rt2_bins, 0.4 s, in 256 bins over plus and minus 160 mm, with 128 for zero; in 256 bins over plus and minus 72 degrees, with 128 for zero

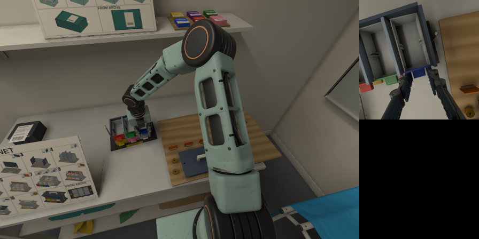R 531 198 94, 16 2 -99, 11 -99 0, 36. Base. Head -12 47. Camera -2 118 741, 66 -14 -73, -21 -98 0

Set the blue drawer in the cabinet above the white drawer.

0 129 128 127 132 128 128 188 128 128 128 128 128
